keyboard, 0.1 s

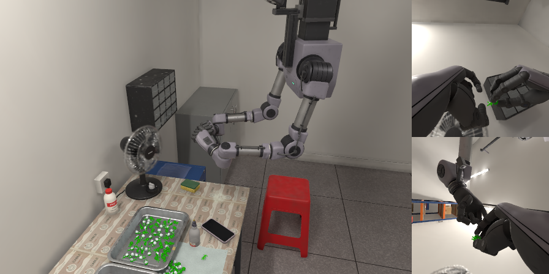R -55 724 1484, -83 3 -55, 37 -71 -60, 7, tips 14 34 125, 21 57 126, 5 55 125, -12 42 58, -28 39 52. L -59 713 1443, -57 32 76, 32 93 -16, 14, tips 15 -26 108, 23 -67 110, 5 -44 74, -11 -40 66, -27 -38 59. Base. Camera 1797, -1 45 90, 100 2 0

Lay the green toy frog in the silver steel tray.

R> x7 B 1 1 0.1
